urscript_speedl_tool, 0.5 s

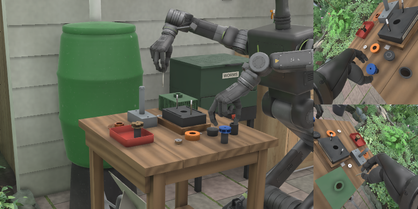R 30 326 1782, 0 100 0, -57 0 -82, 4, tips 15 37 124, 24 54 125, 6 58 124, -10 43 56, -22 41 50. L 236 439 1426, 0 100 0, 100 0 9, 54, tips 15 -12 124, 24 -81 126, 7 -82 126, -10 -40 66, -21 -39 60. Base. Camera 519, 0 26 97, 100 -1 0

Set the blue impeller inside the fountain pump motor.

speedl(in_tool([0.000, 0.000, 0.000, 0.00, 0.00, 0.00]), a=5) # right
rq_move(255) # right
set_thumb([0.000, 0.000, 0.000]) # right
set_index([0.000, 0.000, 0.000]) # right
set_middle([0.000, 0.000, 0.000]) # right
set_ring([0.000, 0.000, 0.000]) # right
set_little([0.000, 0.000, 0.000]) # right
speedl(in_tool([0.001, -0.002, 0.005, 0.00, 0.00, 0.00]), a=5) # left
rq_move(114) # left
set_thumb([0.000, -0.003, 0.000]) # left
set_index([0.000, 0.000, 0.000]) # left
set_middle([0.000, 0.000, 0.000]) # left
set_ring([0.000, 0.000, 0.000]) # left
set_little([0.000, 0.000, 0.000]) # left
set_base([0.000, 0.000, 0.000])
